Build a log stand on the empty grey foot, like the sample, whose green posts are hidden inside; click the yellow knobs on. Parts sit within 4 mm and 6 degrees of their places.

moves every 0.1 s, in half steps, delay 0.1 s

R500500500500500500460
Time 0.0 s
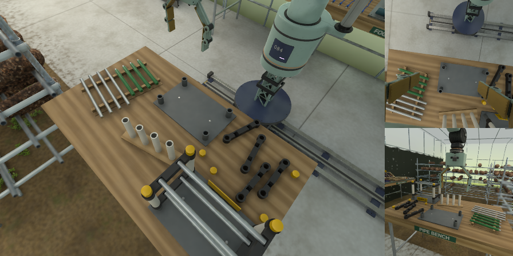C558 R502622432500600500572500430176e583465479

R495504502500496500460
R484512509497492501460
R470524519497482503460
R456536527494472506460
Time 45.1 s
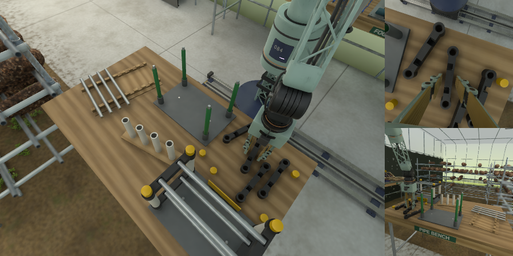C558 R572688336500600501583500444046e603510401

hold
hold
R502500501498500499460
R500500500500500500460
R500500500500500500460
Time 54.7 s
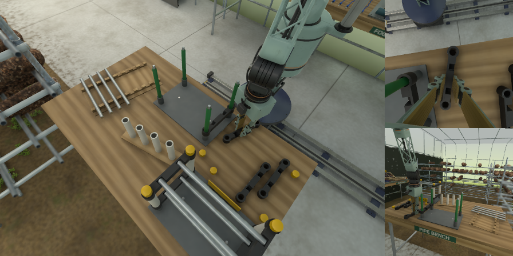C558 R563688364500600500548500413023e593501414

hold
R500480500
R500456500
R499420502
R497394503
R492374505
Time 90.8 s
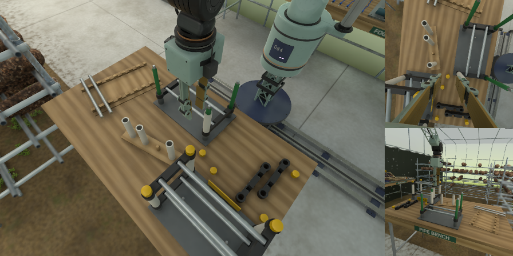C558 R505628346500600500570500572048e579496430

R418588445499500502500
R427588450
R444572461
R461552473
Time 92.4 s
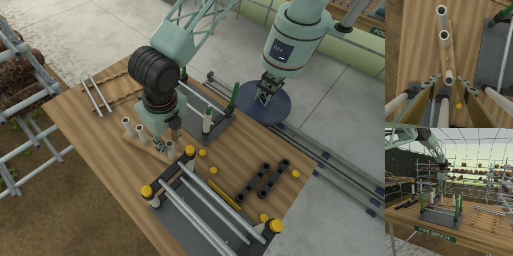C558 R485661333500600500570500572048e560534414

R500512500
hold
hold
R500498500500500500460
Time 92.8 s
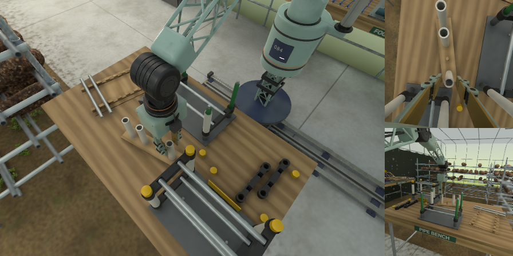C558 R485664333500600500570500572048e559536414

R500500500500500500460
R500500500500500500460
R500500500500500500461
hold
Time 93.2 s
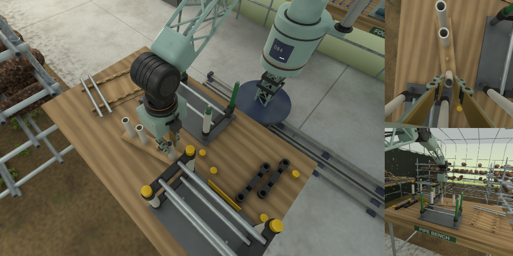C558 R485664333500600500570500572027e559536414

hold
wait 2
R500482500
R500460500
R500438500
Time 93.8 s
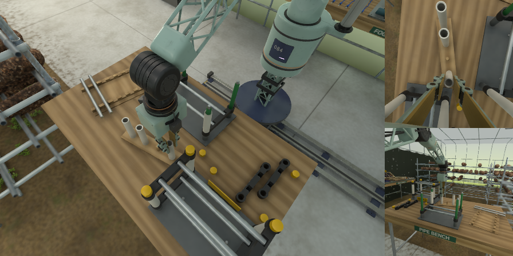C558 R485662333500600500570500572027e560535414

R500428500
R503410503
R508390507
R517376512
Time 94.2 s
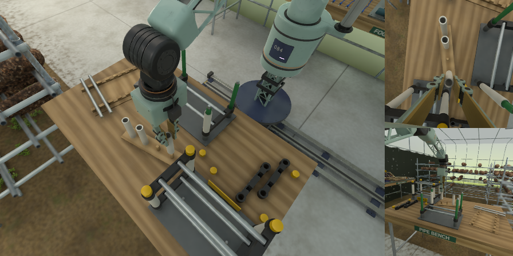C558 R485646333500600500570501572027e562528416

R528372523
R541376534
R556384546
R569400557
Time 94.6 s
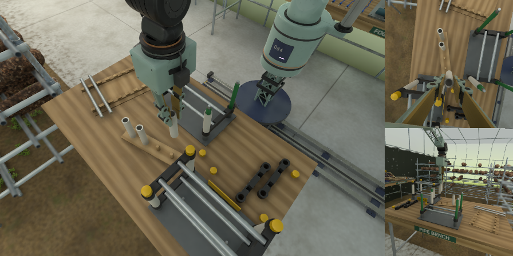C558 R492620339499600499570502572027e569511423

R579418565
R586436574
R593452578
R599468585503500497500
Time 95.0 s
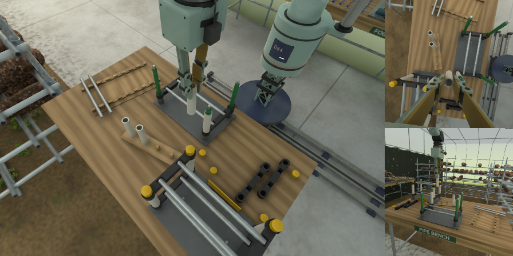C558 R508604352498600498570503572027e583488436

R603478586
R604490589
R606498589
R603504586
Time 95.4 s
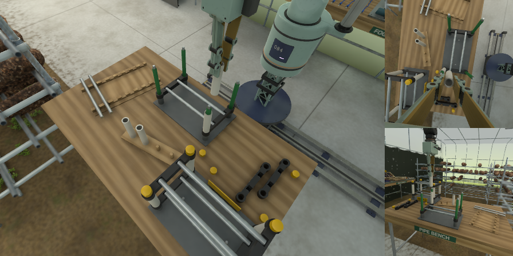C558 R529600369497600498570503572027e599469451

R598504582
R578506566
R557508548
R535510527
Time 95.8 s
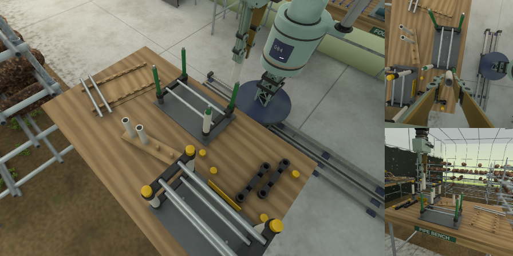C558 R547601384498600498570503572027e612458464

R520510516
hold
R501504503
hold
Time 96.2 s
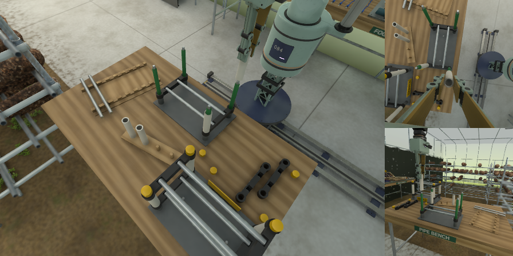C558 R551603387499600500570501572027e615456466

R500500500
hold
R500512500
R500524500
R498534499497500501500
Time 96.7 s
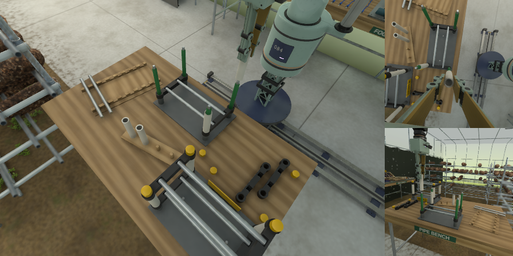C558 R551603387500600500570500572027e614456466

R500536500
R500540500
R500546500
R500560500
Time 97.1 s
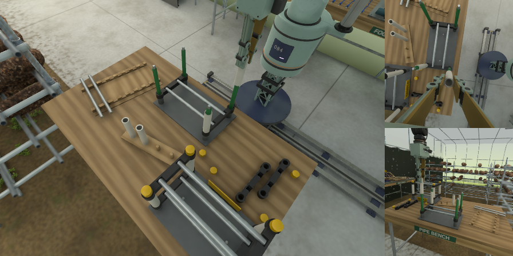C558 R551611387499600499570502572027e612458463

R500574500
R500584500
R501588503
R500586500
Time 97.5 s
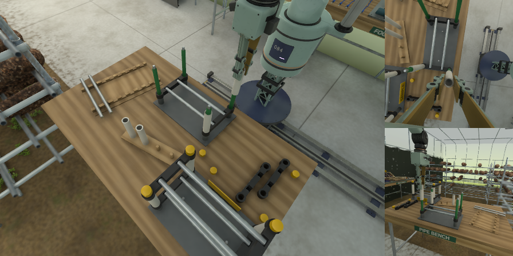C558 R551625387500600499570501572027e607463457

R500584500
R500570500
R500552500
R502534501
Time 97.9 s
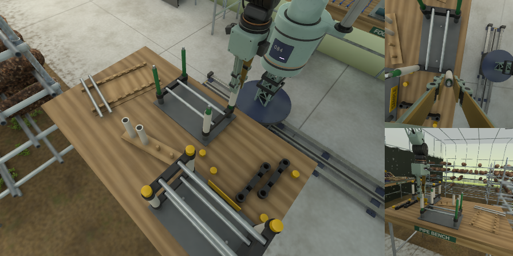C558 R551643387499600499570501572027e600470449

R500520500
R500508500
hold
R500500500
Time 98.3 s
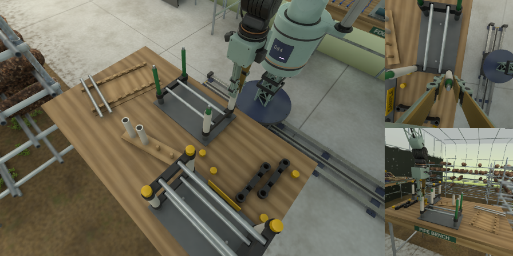C558 R551648387499600499570502572027e599472447

hold
R500500500500500500521
hold
hold
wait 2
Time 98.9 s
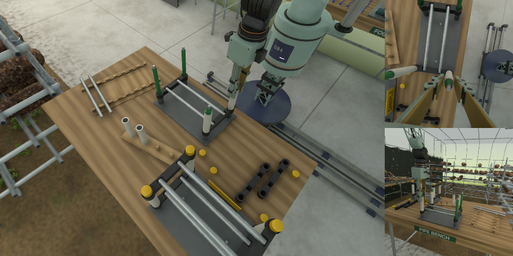C558 R551648387499600499570501572043e599472447

hold
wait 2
R500482500
R498460499
R491428497
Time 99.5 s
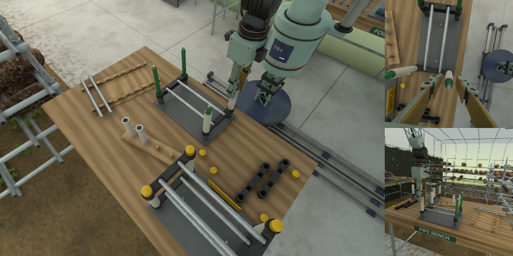C558 R551646387499600499570502572048e599471447

R479406493
R459396485
R437400475
R408426465
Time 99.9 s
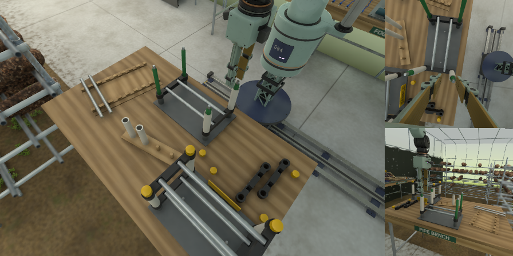C558 R545626385499600498570502572048e603465455

R390454458503500499500
R379488452
R375512451
R377528453
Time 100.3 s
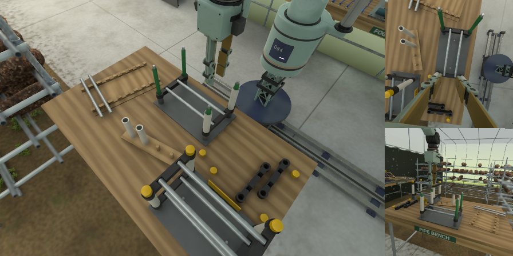C558 R523618376501600500570500572048e594471452

R377538453
R379550452
R380554455
R382560455
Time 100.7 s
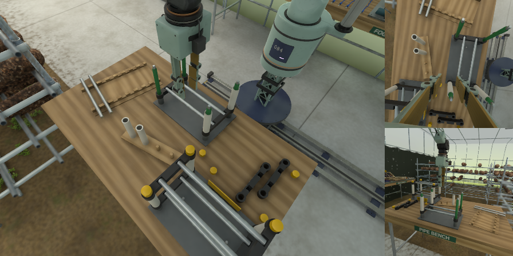C558 R499625367502600501570498572048e577488442

R386562457
R388564457
R390562458
R398560459
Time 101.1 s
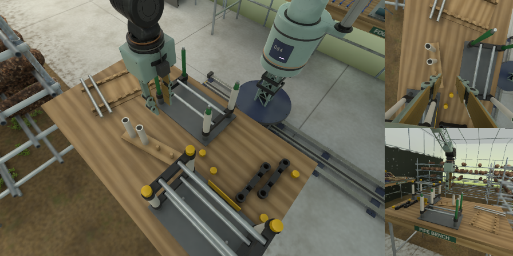C558 R476637359502600501570498572048e560511433

R405560462
R423552472
R442540479
R464526487
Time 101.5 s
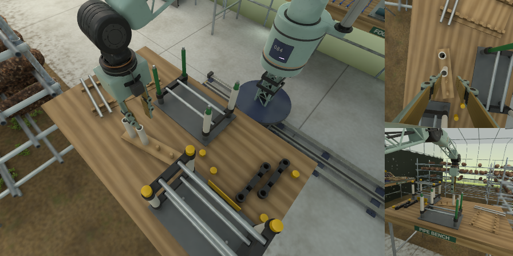C558 R459647352501600501570499572048e547536427

R480518491499500504500
hold
hold
hold
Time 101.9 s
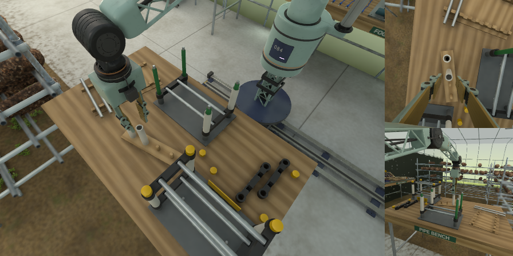C558 R455650351500600500570500572048e544544425

hold
R498520499
R498540499
R500560500
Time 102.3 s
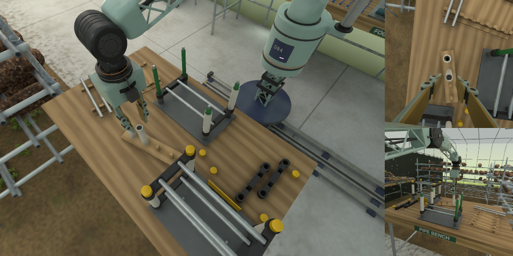C558 R455652351500600500570500572048e544544425

R500560500
R500544500
R498526499
R500510500
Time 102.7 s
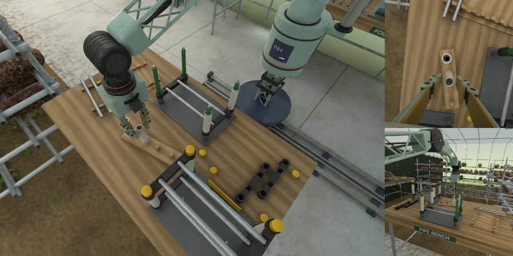C558 R455663350500600500570500572048e542549424

hold
hold
R500498500500500500460
R500500500500500500460
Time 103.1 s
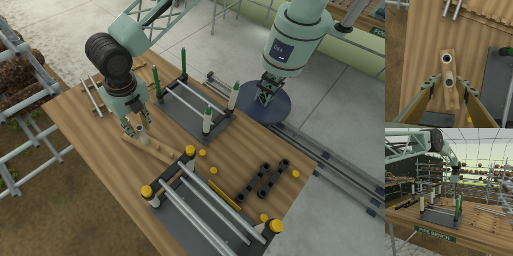C558 R455664350500600500570500572048e542549424

R500500500500500500460
R500500500500500500460
R500500500
hold
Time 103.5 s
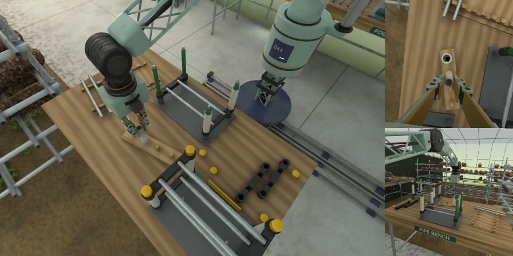C558 R455664350500600500570500572027e542549424

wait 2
R500482500
R500464500
R502442501
R500432500
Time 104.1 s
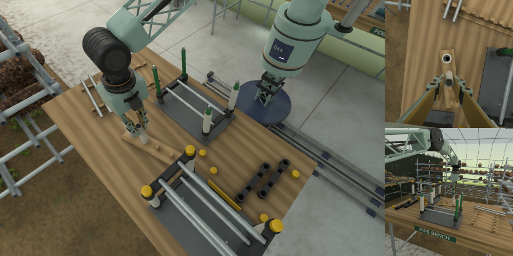C558 R455659351499600500570500572027e543548424

R502414507
R503400516
R508388537
R512388555
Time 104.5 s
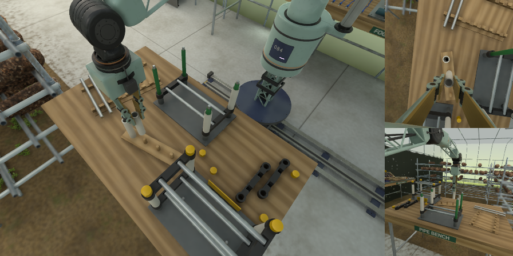C558 R455641353499600500570501572027e545539427

R517396576
R518408592501500498500
R522422604
R524430611501500498500
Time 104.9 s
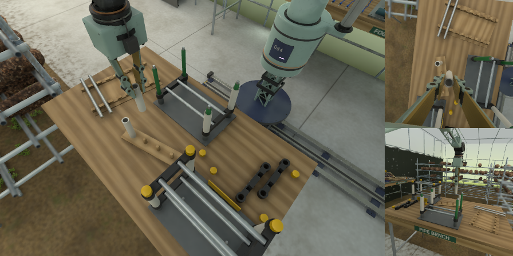C558 R459621369498600499569502572027e551516438

R524438615
R524444617
R523450613
R520456603
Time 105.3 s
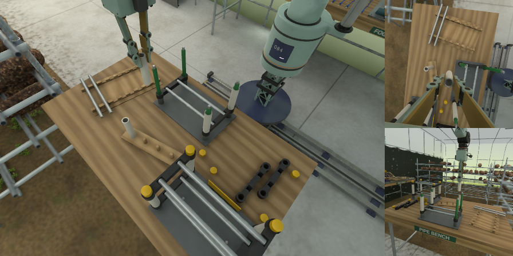C558 R464609392498600497569504572027e559494455

R516468580
R511482557
R505494534
R502498518
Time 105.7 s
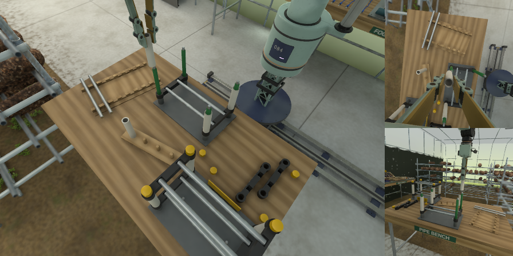C558 R467603407499600498570503572027e565483466

R500502506
hold
hold
hold
R500514500
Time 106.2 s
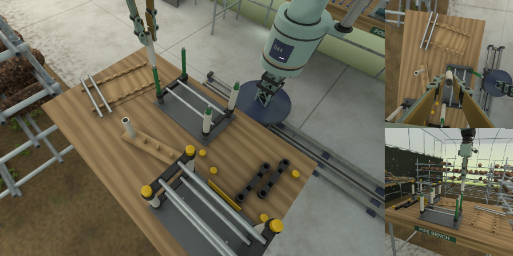C558 R468603408499600499569501572027e565482467

R499526502499500502500
R499536502
R500536500
R500540500
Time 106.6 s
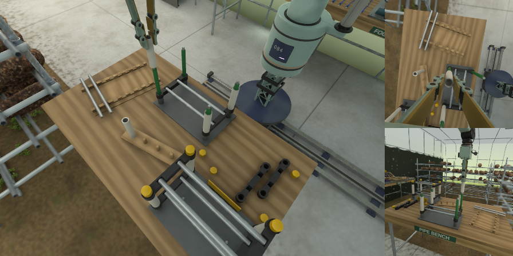C558 R467607409499600499569502572027e564483466

R500548500
R500562500
R500578500
R500590500
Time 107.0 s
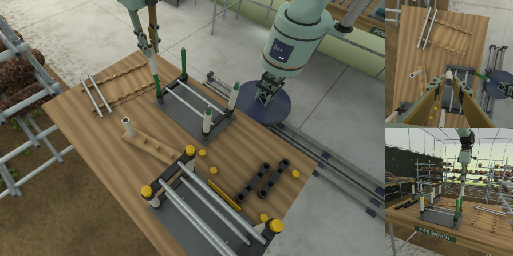C558 R468617409499600499569502572027e562486465

R500586500
R499586502
R499582502
R501568503
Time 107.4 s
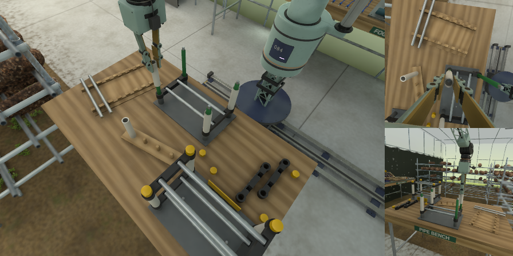C558 R467635409499600499569501572027e557492462

R500550500
R500528500
R500518500
R502508501
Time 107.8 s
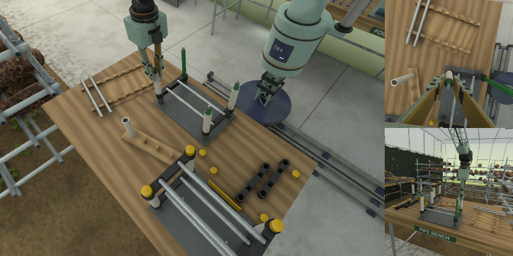C558 R467647409498600499569502572027e553497460

hold
hold
hold
R498500499500500500521
hold
